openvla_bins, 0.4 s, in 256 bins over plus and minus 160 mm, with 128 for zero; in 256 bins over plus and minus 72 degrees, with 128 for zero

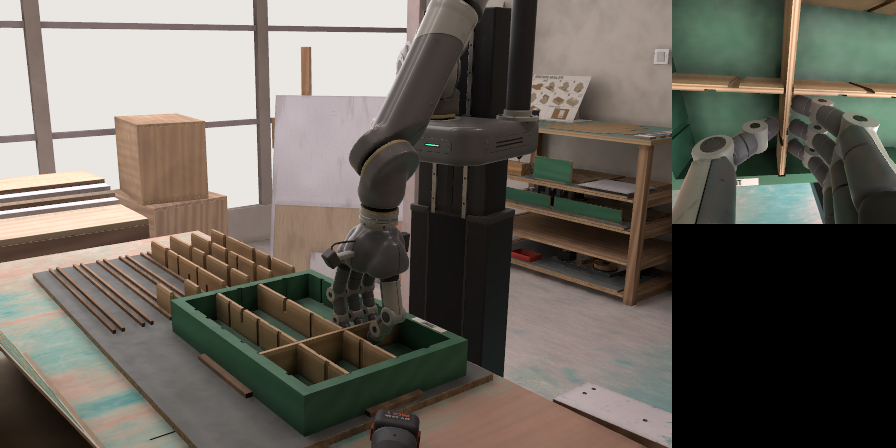R 52 166 1125, -7 94 33, -59 -30 75, 11, tips 0 -18 175, 30 16 178, 0 16 178, -30 16 178. Base. Camera 502, 0 -97 -25

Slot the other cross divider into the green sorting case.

128 124 127 128 128 128 27 128 125 128 128 130 128 128 130 128 128 130 128 128 128 128
